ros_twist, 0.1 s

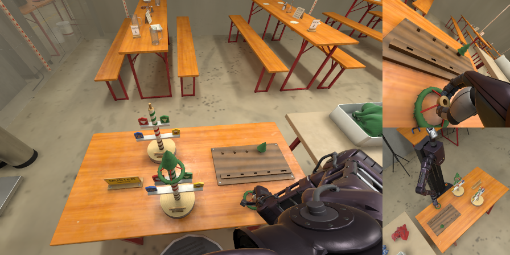R 228 -373 42, 0 0 -100, 71 -70 0, 16, tips 13 26 104, 19 54 105, 6 55 104, -8 33 51, -17 33 46. Base. Head -20 50. Camera 122 -30 798, 60 -22 -77, -34 -94 0

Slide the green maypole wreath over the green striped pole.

twist: {linear: {x: -0.006, y: -0.003, z: 0.028}, angular: {x: 0.00, y: 0.00, z: 0.00}}
gripper: {position: 0.002}
thumb: {thumb_x: 0.000, thumb_y: 0.000, thumb_z: 0.000}
index: {index_x: 0.000, index_y: 0.000, index_z: 0.000}
middle: {middle_x: 0.000, middle_y: 0.000, middle_z: 0.000}
ring: {ring_x: 0.000, ring_y: 0.000, ring_z: 0.000}
little: {little_x: 0.000, little_y: 0.000, little_z: 0.000}
cmd_vel: {linear: {x: 0.000, y: 0.000}, angular: {z: 0.00}}
head: {pan: 0.00, tilt: 0.00}
